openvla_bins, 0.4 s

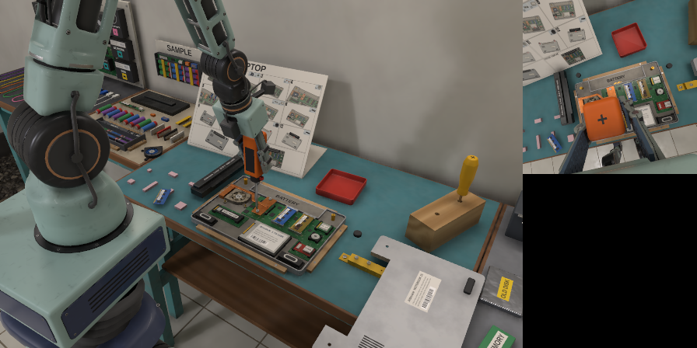R -12 -32 993, 20 61 76, 81 33 -48, 41. Base. Camera 709, -2 -83 -56

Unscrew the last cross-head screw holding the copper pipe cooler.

128 135 133 128 128 128 59 128 128 128
